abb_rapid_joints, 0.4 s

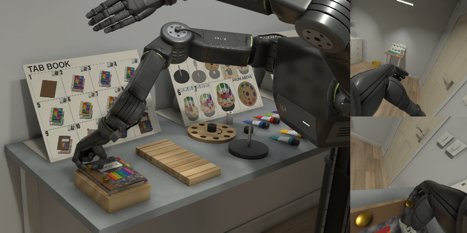R joints 99 19 -121 78 -116 64 -81, 643 -119 61, 0 1 -100, 90 -44 -1, 4, tips 14 26 90, 16 50 92, 6 37 57, -8 34 51, -17 33 47. L joints 135 25 -105 89 -110 69 -38, 627 48 490, 66 -54 -53, -63 -77 0, 81, tips 13 10 103, 18 -89 104, 3 -90 105, -11 -90 102, -24 -88 86. Torso joints 707. Base. Camera 791 1031 643, -29 -89 -35, -95 30 4
T_ROB_R: MoveAbsJ [98.7,19.1,-120.9,78.4,-116.0,63.8,-81.3], vmax, fine, tool0;
T_ROB_R: g_MoveTo 4.2;
T_ROB_R: Set_thumb [14.3,26.5,90.4];
T_ROB_R: Set_index [15.6,49.8,92.0];
T_ROB_R: Set_middle [5.7,36.6,57.3];
T_ROB_R: Set_ring [-8.3,33.6,51.5];
T_ROB_R: Set_little [-17.5,33.0,46.7];
T_ROB_L: MoveAbsJ [134.8,24.6,-105.4,88.9,-110.3,68.7,-38.4], vmax, fine, tool0;
T_ROB_L: g_MoveTo 80.6;
T_ROB_L: Set_thumb [12.7,10.3,103.3];
T_ROB_L: Set_index [17.7,-89.0,104.3];
T_ROB_L: Set_middle [3.3,-89.5,105.3];
T_ROB_L: Set_ring [-10.5,-90.1,102.1];
T_ROB_L: Set_little [-23.6,-87.9,85.7];
Set_torso [706.6];
Set_base [0.0,0.0,0.0];

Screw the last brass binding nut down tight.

T_ROB_R: MoveAbsJ [99.3,23.1,-121.2,82.0,-118.1,55.0,-92.7], vmax, fine, tool0;
T_ROB_R: g_MoveTo 8.3;
T_ROB_R: Set_thumb [13.8,23.0,90.3];
T_ROB_R: Set_index [16.2,52.8,91.2];
T_ROB_R: Set_middle [5.7,36.7,58.5];
T_ROB_R: Set_ring [-8.1,33.7,52.9];
T_ROB_R: Set_little [-17.4,33.0,48.0];
T_ROB_L: MoveAbsJ [134.8,24.6,-105.4,89.0,-110.3,68.7,-38.3], vmax, fine, tool0;
